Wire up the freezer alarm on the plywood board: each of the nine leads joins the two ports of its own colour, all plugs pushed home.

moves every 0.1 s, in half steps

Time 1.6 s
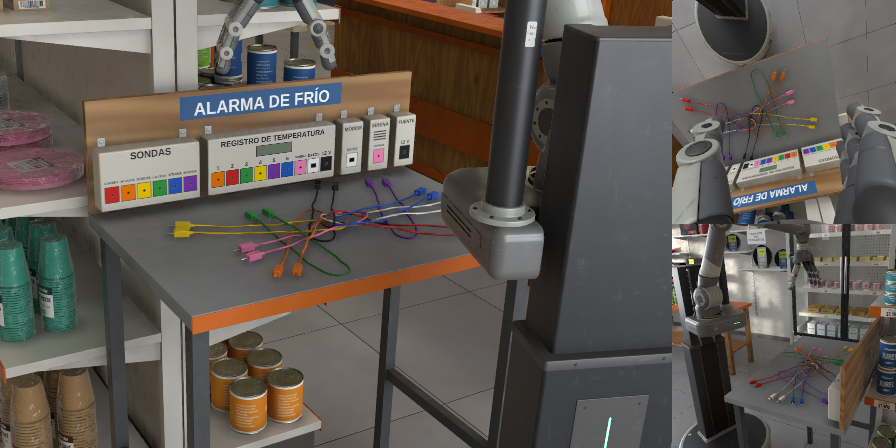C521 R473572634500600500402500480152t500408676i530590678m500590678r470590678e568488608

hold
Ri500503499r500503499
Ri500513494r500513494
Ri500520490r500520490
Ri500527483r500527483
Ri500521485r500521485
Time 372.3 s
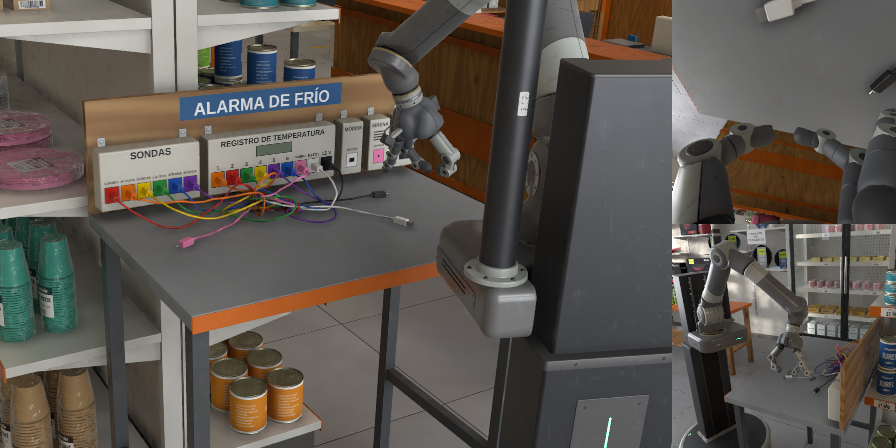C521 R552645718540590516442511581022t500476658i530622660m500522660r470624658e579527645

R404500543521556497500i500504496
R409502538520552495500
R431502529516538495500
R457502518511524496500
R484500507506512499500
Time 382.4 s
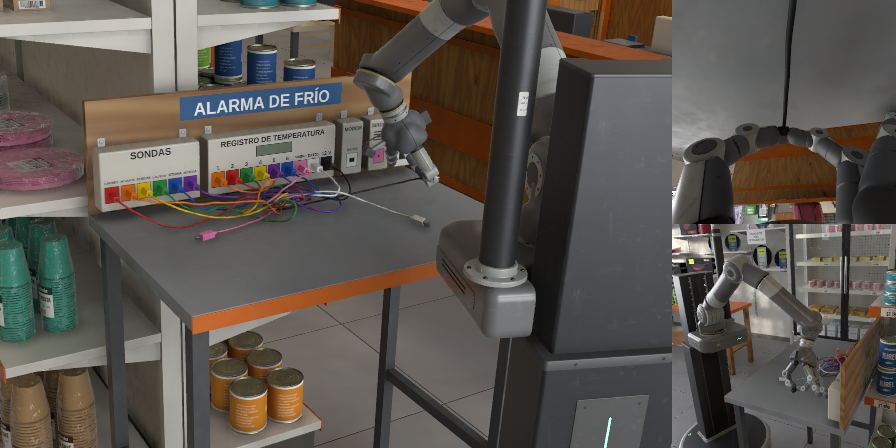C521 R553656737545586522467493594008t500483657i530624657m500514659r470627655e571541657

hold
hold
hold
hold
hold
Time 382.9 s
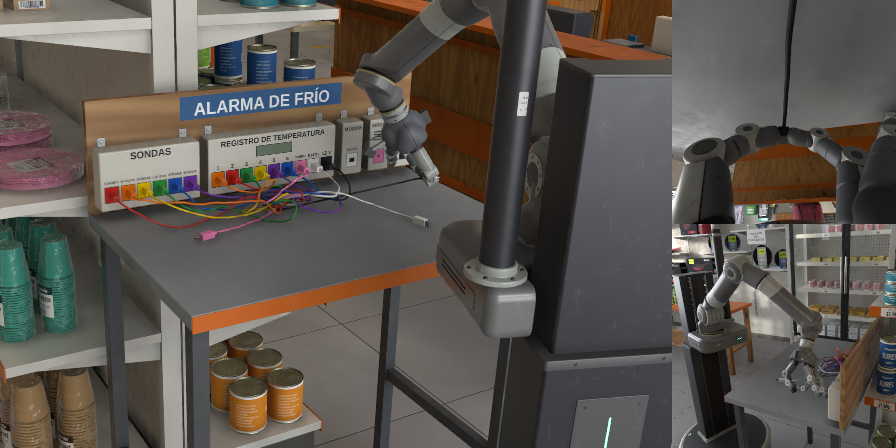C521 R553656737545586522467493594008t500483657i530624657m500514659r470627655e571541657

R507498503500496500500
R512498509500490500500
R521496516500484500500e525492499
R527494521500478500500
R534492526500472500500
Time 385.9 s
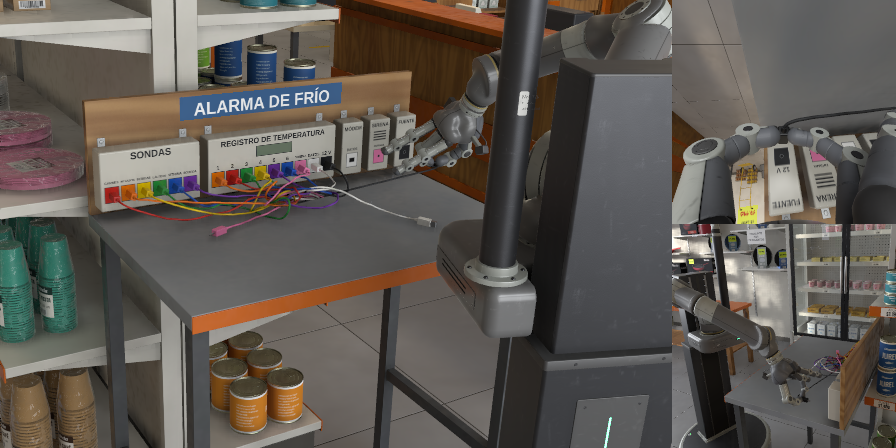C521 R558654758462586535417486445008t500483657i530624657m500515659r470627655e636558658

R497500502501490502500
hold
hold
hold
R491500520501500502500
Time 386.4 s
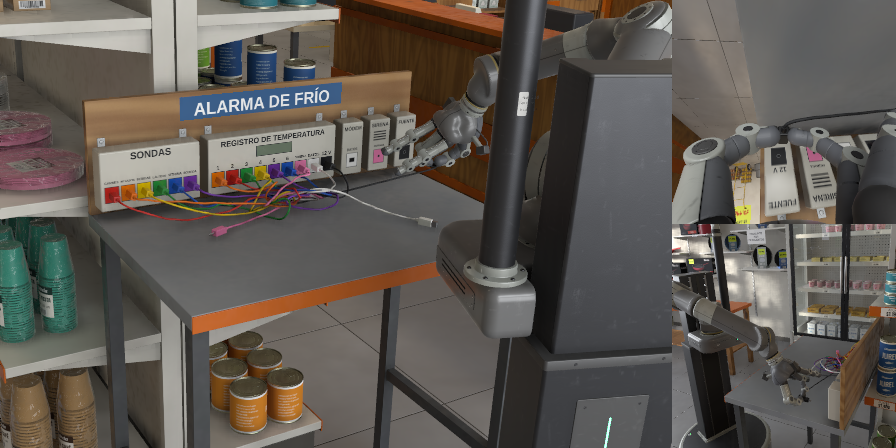C521 R557654758461585535419486443008t500483657i530624657m500515659r470627655e638560659

R480502537502500503500
R471504550503500505500
R469502553506500506500
R473500544
R479498536
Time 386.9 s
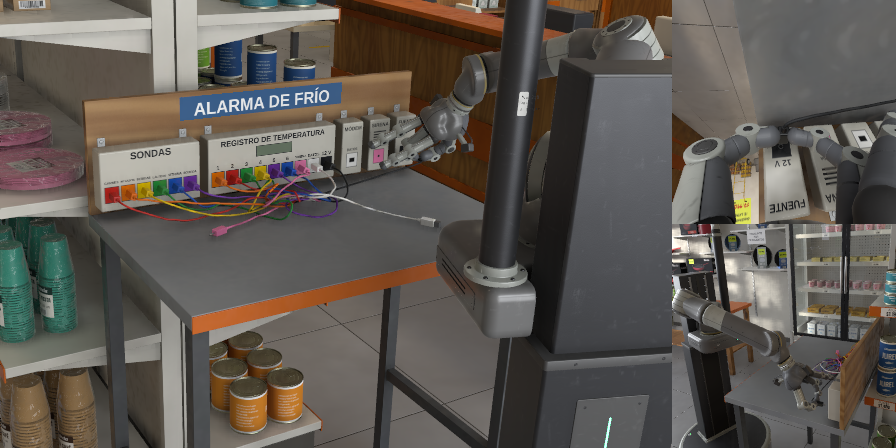C521 R549655771458583537419485443008t500483657i530624657m500515659r470627655e631568666

R485498525
R490500518501502502500
R493500516
R493498516
R490498518
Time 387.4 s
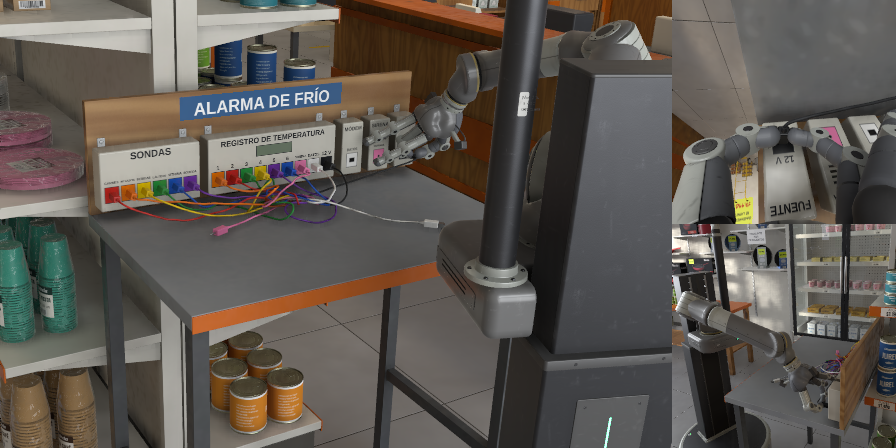C521 R547655775458583537419484444008t500483657i530624657m500515659r470627655e627570669

R487498522
R487500524
R485500525
R489500521r500498501
R489500521502500499500r500501499
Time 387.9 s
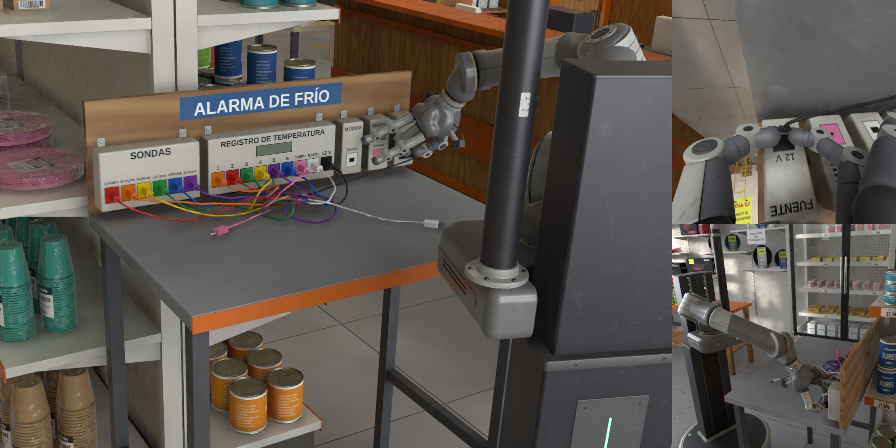C521 R546655777457583537419484443009t500483656i530624657m500515659r470627654e625572670

Rr500500499
Rr500498501
Rt500516491m500473484r500499500
Rt500506497m500489496r500499502
R490500518t500499500m500499500r500499501
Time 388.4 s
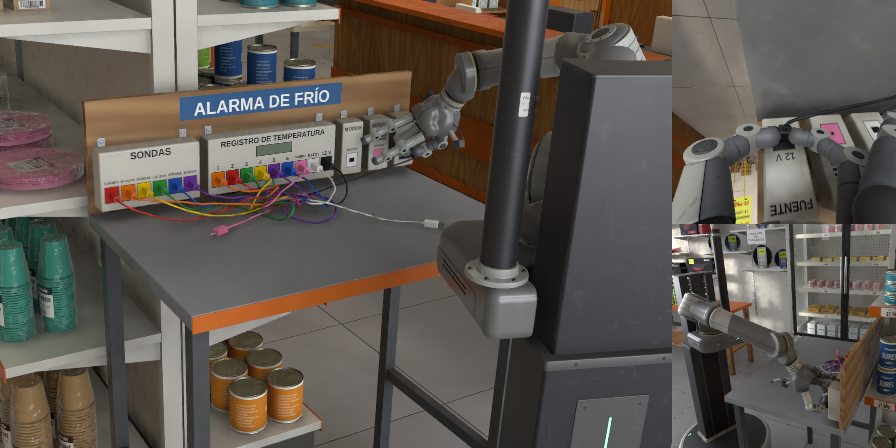C521 R546655777457582538420485442009t500484656i530624657m500516659r470628654e625572670

R492502514t500498500m500501500r500499501
R493502509t500496500m500501499r500499501
R497502502t500495500m500502499r500497503
R497502499t500495501m500503500r500498502
R500498496m500503500r500499501
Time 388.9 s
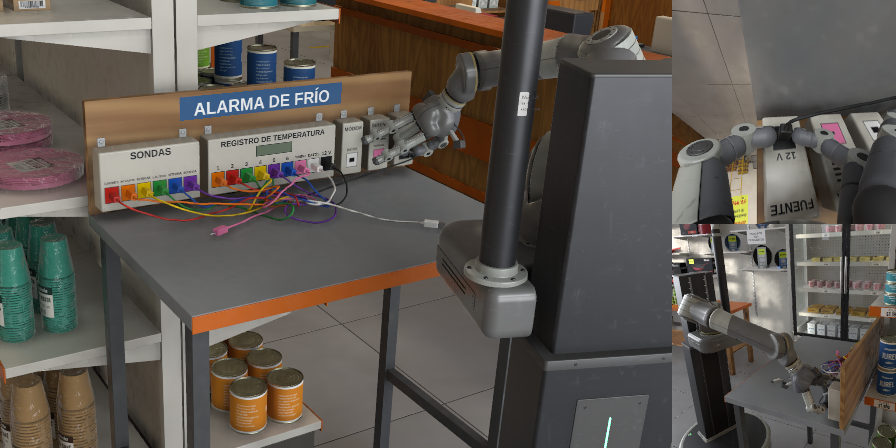C521 R546655777456582537421485441019t500478656i530624657m500520659r470627655e626573670

R502494492
R505486485t500498501r500498501
R512474477t500499501m500500501
R516464465497506499500e523460472
R517458455497514499500r500501500e522444463
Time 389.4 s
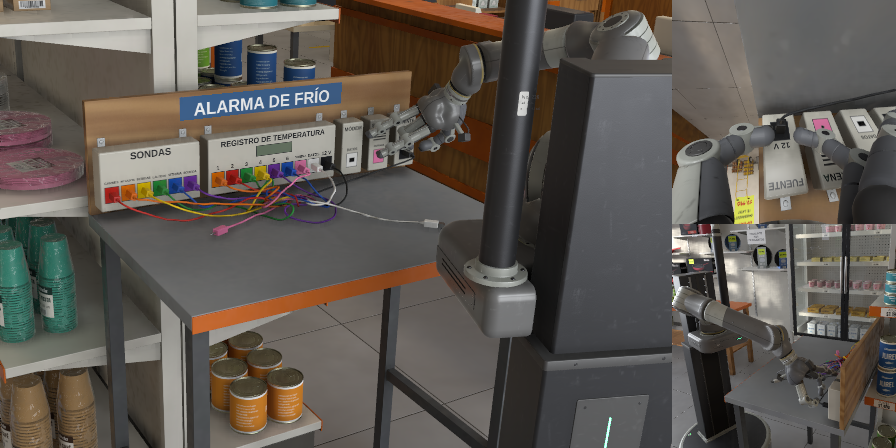C521 R549648771459583539418484446022t500476658i530624657m500522660r470624657e629566666

R511464447499526498500e501416455
R504472444499536498500e470396450
R500480444498540497500e444394449
R497488448498542497500e424404454
R495494452498544497500e407412457
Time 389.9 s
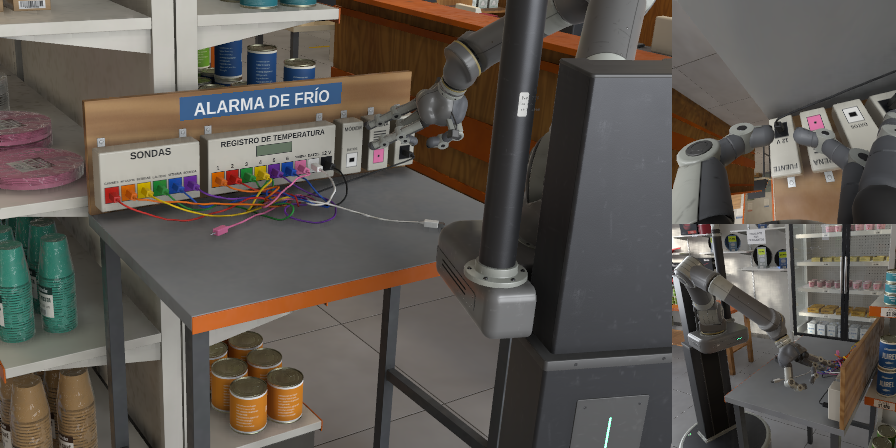C521 R550642756477583550403486478022t500476658i530624657m500521660r470625657e620539653

R493496453498544497500e401426459
R493494453498544497500
R493496449498550497500
R491498442498556497500
R488498437498560497500
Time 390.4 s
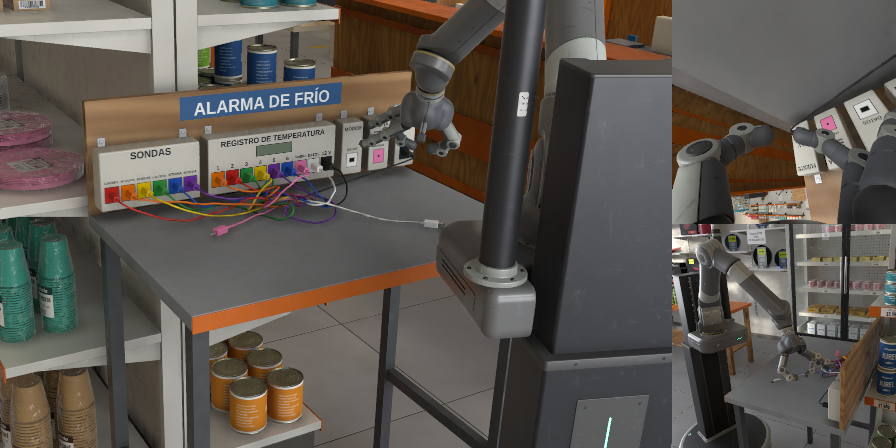C521 R549641742504584554404488526022t500476658i530624657m500521660r470625657e594524641

R490498425495574496500
R488500414495586496500
R484502407495588496500e440510508
R485506404493590497500
R488510405492590498500
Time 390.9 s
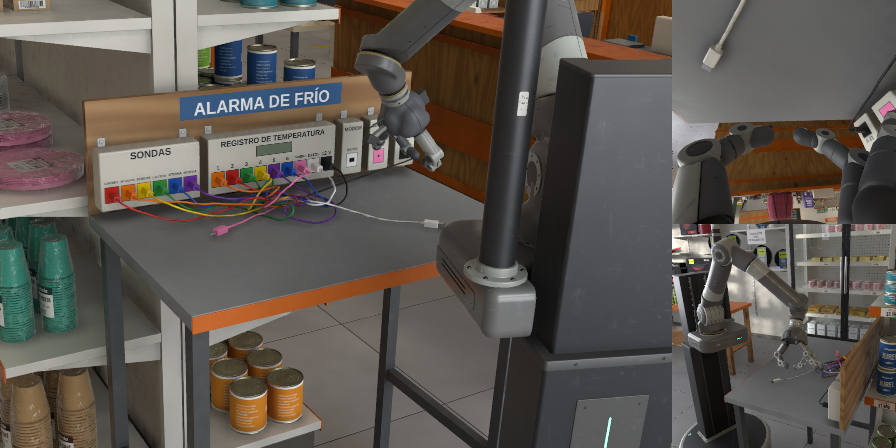C521 R547641717542585531453491588022t500476658i530624657m500521660r470625657e577523639

R486512406490588499500
R485516411491582501500
R489518423493570500500
R492516444494552501500
R493512465496532500500
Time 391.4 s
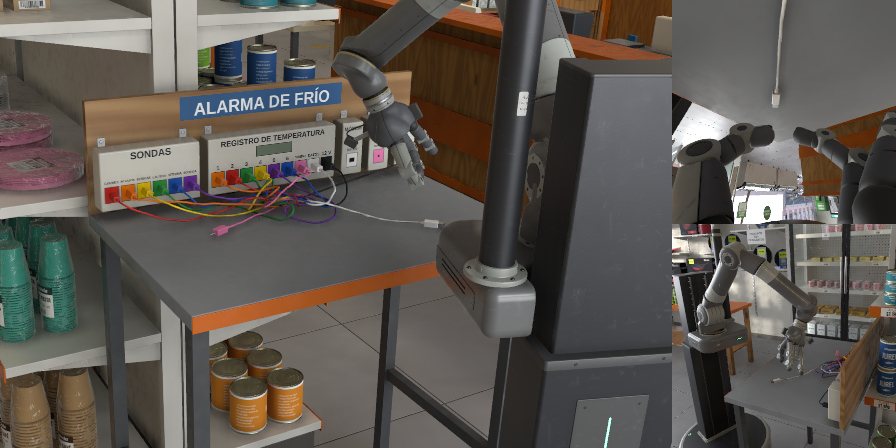C521 R545644697550586497514495599022t500476658i530624657m500521660r470625657e570528643

R497506483496516500500
hold
hold
R503512498
R508524498500502500500
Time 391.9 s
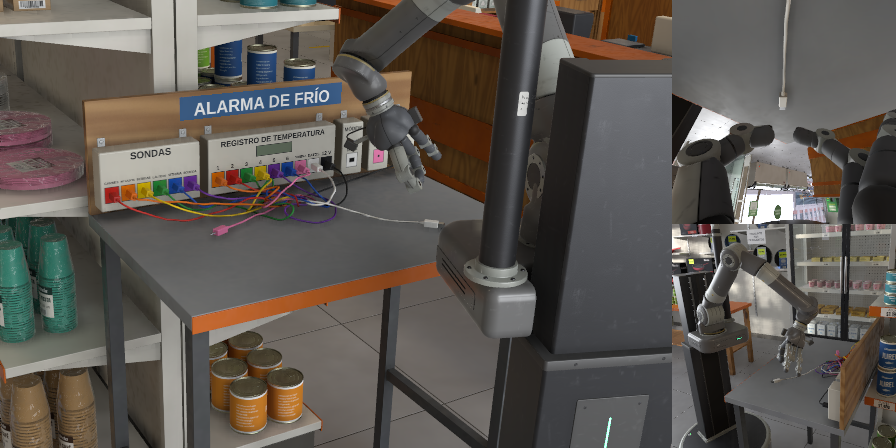C521 R545647695550586493519497598022t500476658i530624657m500521660r470625657e569529645

R515540498
R519552496
R519556496501502502500
R516552495
R510542497
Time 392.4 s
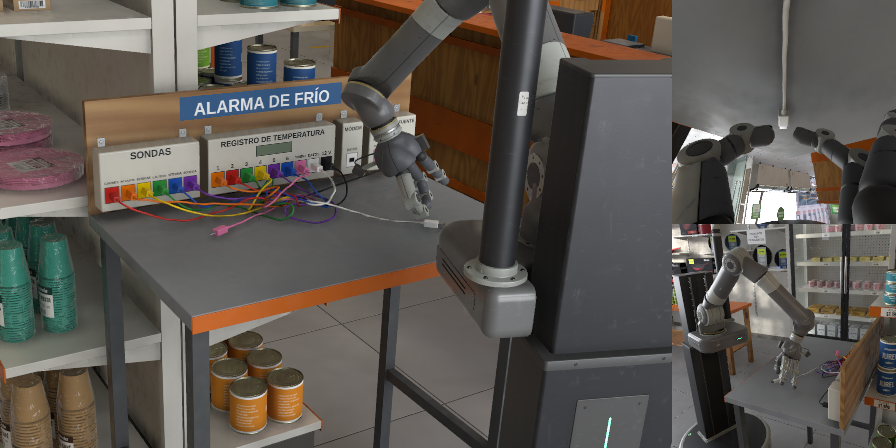C521 R550661694550586493521497598022t500476658i530624657m500521660r470625657e569533650

R504534500
R500526500
R500520500
R499514503500500500500
Ri500502498
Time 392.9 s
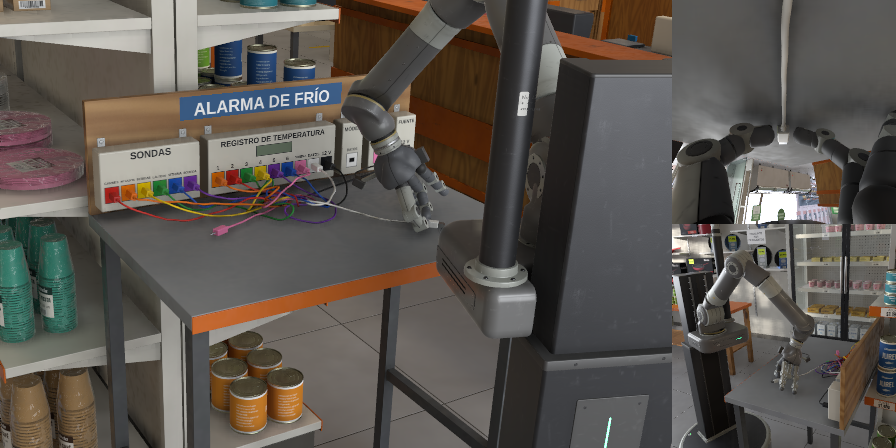C521 R550666694550587494521495598022t500476658i530626656m500521660r470625657e568536652

R500506500
Ri500502498
hold
Ri500501499
Rt500504501i500497502m500495500
hold
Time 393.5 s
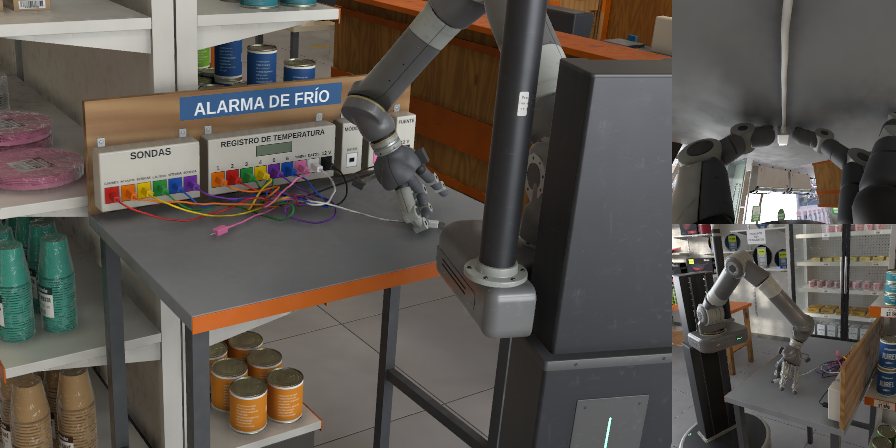C521 R550666694549587494521495598018t500478658i530627655m500519660r470625657e568537652

Rt500504500m500494499
R502504499t500504500m500494500
Rt500501500m500498500
Rt500507496i500498502m500488493r500498502
Rt500515490i500494505m500475482r500494505
Rt500521485i500491508m500467474r500492506
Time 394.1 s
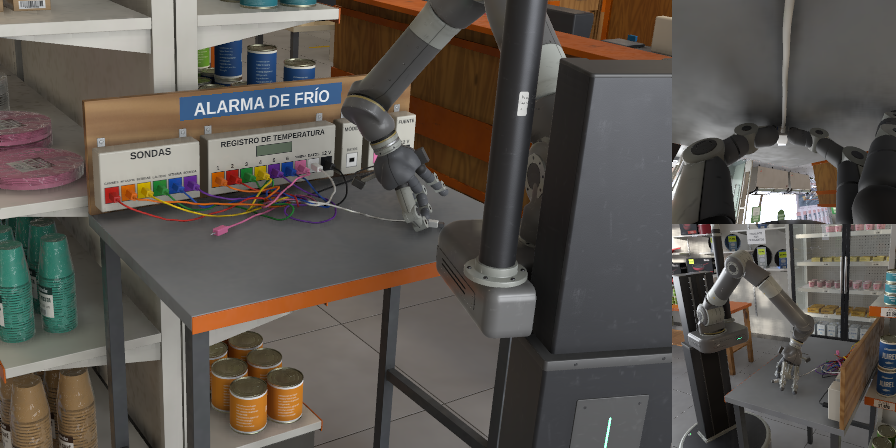C521 R550666695549587495521494598009t500482657i530625657m500514659r470623659e568536652

Rt500520487i500488510m500469477r500492506
Rt500521487i500488510m500467476r500492506
Ri500490508r500492505
Rr500492505
Ri500489509r500492505
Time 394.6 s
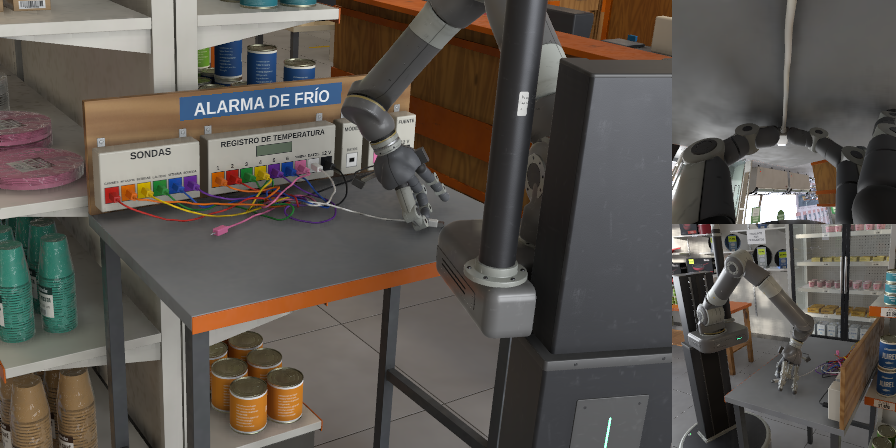C521 R550666695549587496520493598008t500482657i530622659m500514659r470609668e568536652

Ri500503497r500509494
Ri500505495r500517488
Ri500506495r500517487
Rr500510492
Ri500502498
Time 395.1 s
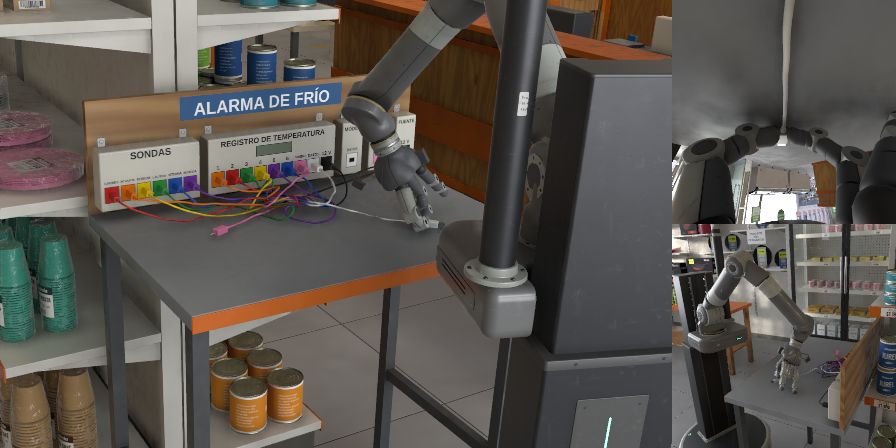C521 R550667694550587494521494598008t500482657i530627655m500514659r470624658e568536652

Ri500494505
Ri500493507
hold
hold
hold
R502496499
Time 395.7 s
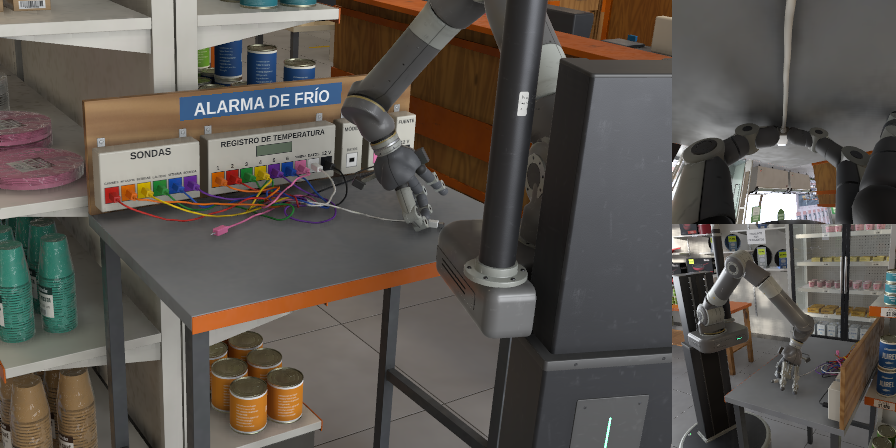C521 R550667694550587494521495598008t500482657i530626656m500514659r470626656e568536652

R499488498
R496474500496498500500
R493456504497492499500i500498502
R489442513500480500500i500501499
R483438522503464501500i500503498
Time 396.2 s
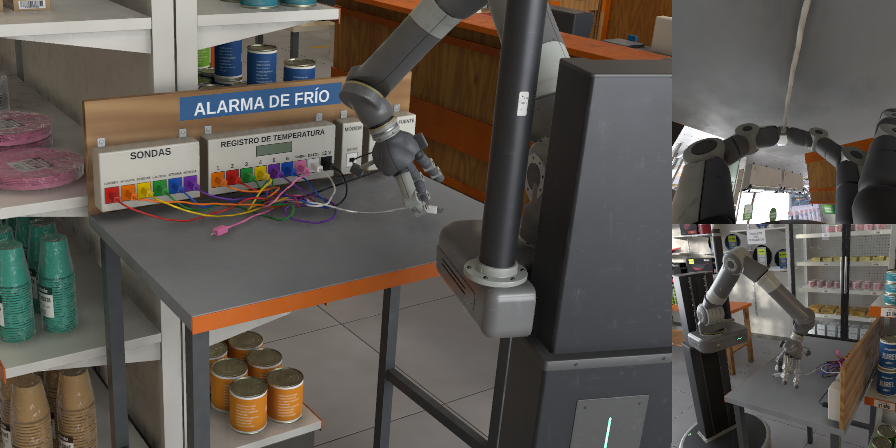C521 R548657696550587497513496599008t500482657i530622660m500514659r470626656e568532648

R479440531505446501500
R479446538507432503500
R479454543507424503500i500501500e530462457
R480464545505422504500
R480476545506420506500
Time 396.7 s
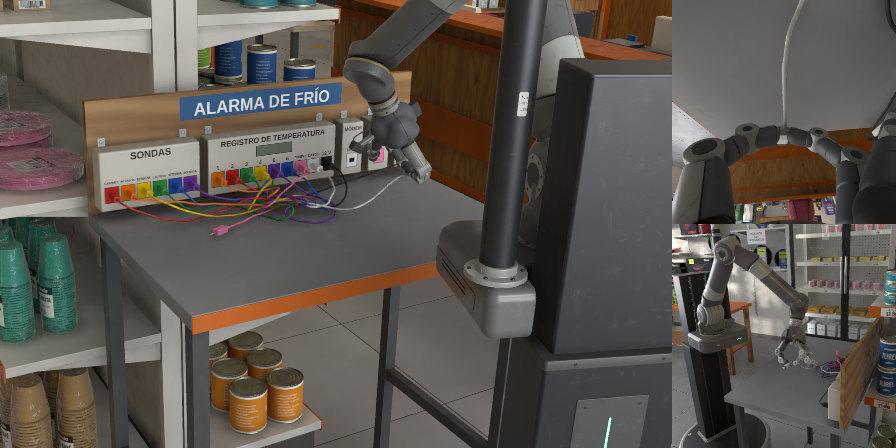C521 R542643707537587531450491586008t500482657i530624658m500514659r470626656e575521636

R480484545504420507500
R481492542502422508500
R482500543503422510500
R482508541501426509500
R483510538501432509500
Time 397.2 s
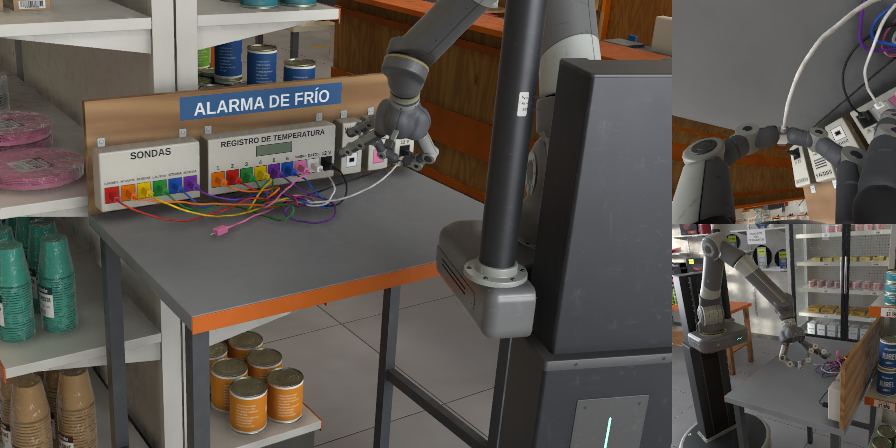C521 R535642719500588548405485528008t500482657i530622660m500514659r470626656e586517631

R485514537498438508500e573524540
R487516533498444508500e587538556
R490516534498448508500
R489516532497448507500
R487520533497450507500
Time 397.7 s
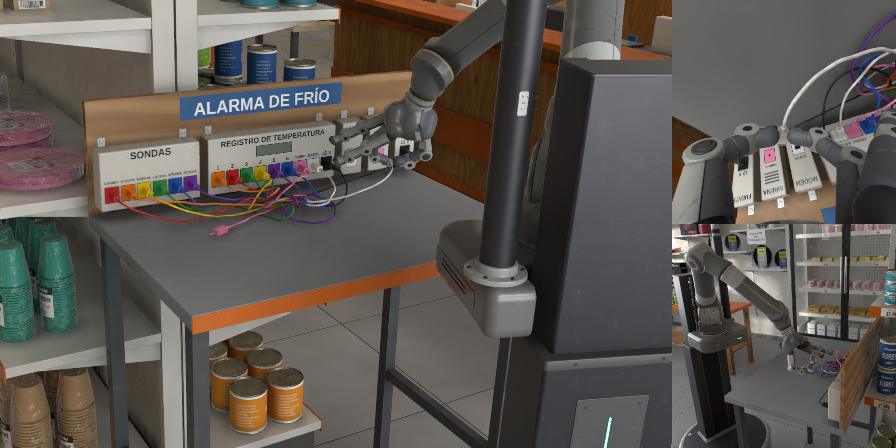C521 R530646728471588538406480474008t500482657i530622660m500514659r470626656e609529646

R487524533497454507500
R487528529499464505500
R488530523498476504500
R490524515499488503500
R495516508
